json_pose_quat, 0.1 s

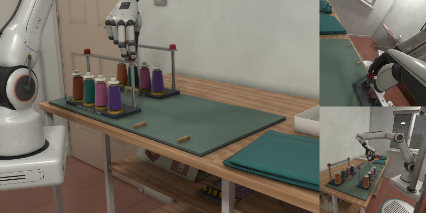R 425 325 226, 2 -2 -100, -40 -92 1, 18, tips 20 47 176, 33 86 177, 9 87 178, -15 61 79, -31 60 72. Base. Camera 281 -1173 466, 15 95 -28, 99 -17 -3
{"arm": {"position": [0.425, 0.325, 0.226], "rotation": [0.009, 0.979, -0.203, 0.010], "gripper": 0.018, "thumb": [0.020, 0.047, 0.176], "index": [0.033, 0.086, 0.177], "middle": [0.009, 0.087, 0.178], "ring": [-0.015, 0.061, 0.079], "little": [-0.031, 0.060, 0.072]}, "base": [0.000, 0.000, 0.000]}

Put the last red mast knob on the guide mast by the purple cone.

{"arm": {"position": [0.425, 0.326, 0.224], "rotation": [0.008, 0.979, -0.202, 0.008], "gripper": 0.004, "thumb": [0.021, 0.049, 0.175], "index": [0.033, 0.084, 0.177], "middle": [0.009, 0.085, 0.177], "little": [-0.030, 0.059, 0.072]}}
